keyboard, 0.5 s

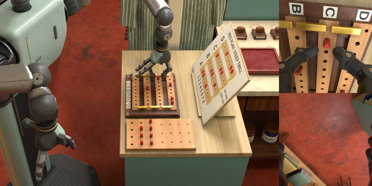R -254 1018 813, 0 100 0, 44 0 90, 126, tips 0 -75 145, 23 74 147, 0 74 147, -23 74 147. L 102 1254 1507, -5 100 -1, 100 5 2, 21, tips 0 20 145, 23 -99 132, 0 -18 147, -23 -100 132. Base. Camera 1300, 1 67 74, 100 -1 0

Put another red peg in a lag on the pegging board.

R> s1 L> a30 r7 s111 index 0 -1 -1 ring 0 -2 -2
